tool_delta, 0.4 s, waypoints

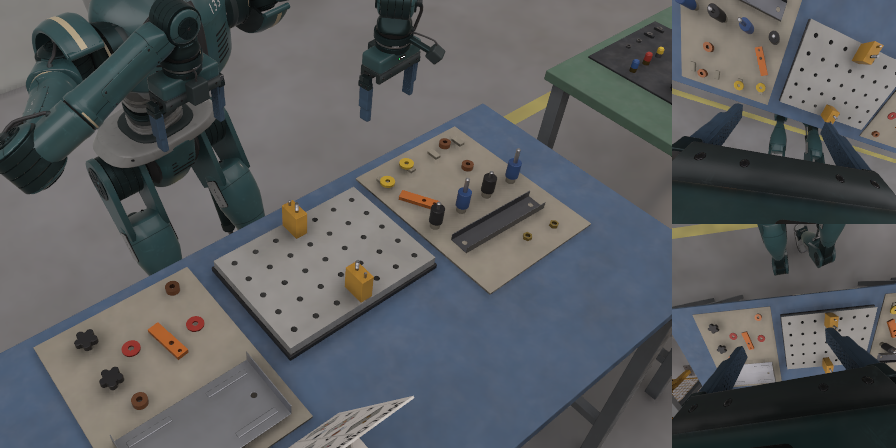R -228 789 983, 0 100 0, 70 0 71, 110. L 120 820 1116, 0 100 0, -70 0 -71, 110. Base. Camera 1971, 2 72 69, 100 -3 0

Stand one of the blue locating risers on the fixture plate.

R500499500500500500500 L500501500 B567539435
